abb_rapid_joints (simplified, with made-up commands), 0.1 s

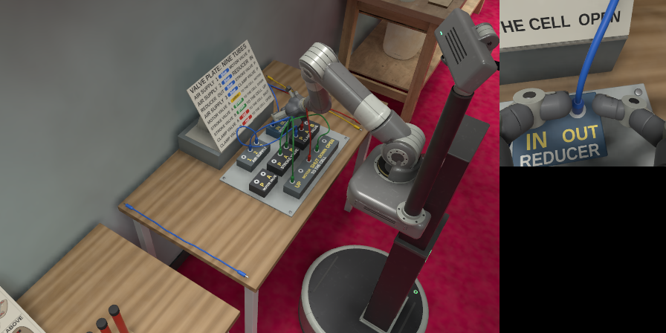R joints -7 54 -36 119 132 55 -63, 667 -215 930, 74 -10 -66, -14 -99 -1, 18, tips 0 -22 158, 30 125 157, 0 19 160, -30 125 157. Torso joints 861. Base. Camera -164 1181 2344, 39 -55 -74, -81 -58 0
MoveAbsJ [-7.2,54.4,-35.8,119.5,132.2,55.3,-62.6], v10, fine, tool0;
g_MoveTo 17.9;
Set_thumb [0.0,-22.3,157.8];
Set_index [30.3,124.6,156.8];
Set_middle [0.0,18.8,160.0];
Set_ring [-30.3,124.9,156.7];
Set_torso [860.6];
Set_base [0.0,0.0,0.0];

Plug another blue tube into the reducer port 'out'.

MoveAbsJ [-7.3,50.7,-37.4,123.1,129.4,56.5,-63.8], v150, fine, tool0;
g_MoveTo 20.1;
Set_thumb [0.0,-24.8,159.1];
Set_index [30.3,124.8,156.7];
Set_middle [0.0,18.7,160.0];
Set_ring [-30.3,125.0,156.6];
